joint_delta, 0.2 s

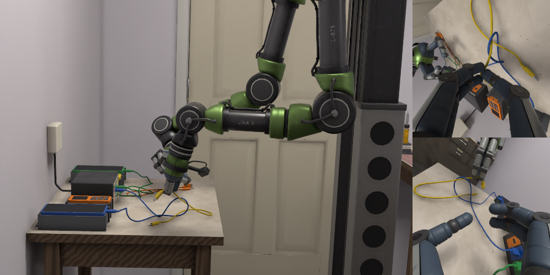R joints 13 5 66 41 -107 -67, 433 -90 913, 16 96 -22, 75 3 66, 23, tips 0 -21 129, 12 19 131, -12 19 130. L joints -11 -13 103 1 -72 -87, 423 59 915, 13 -69 -71, 31 71 -63, 0, tips 0 9 146, 12 -3 148, -12 -3 148. Torso joints 788. Base. Camera 393 1727 1347, -4 -98 -17, -100 3 3

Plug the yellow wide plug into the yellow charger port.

R500500500500500500500t500501500i500499500m500500500 L526506467612586319500t500493498i500506498m500506497
